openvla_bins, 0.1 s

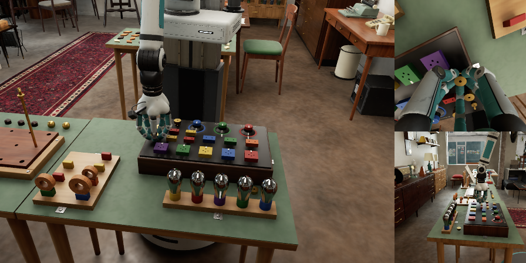R -139 10 1003, -3 85 52, -11 -52 84, 19, tips 0 -17 146, 17 -5 147, 10 14 147, -11 14 146, -16 -5 147. Base. Camera 633, 3 -85 -53

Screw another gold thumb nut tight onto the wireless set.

128 128 128 128 126 126 31 128 126 129 130 127 129 129 129 129 127 130 129 126 128 129 128 128 128
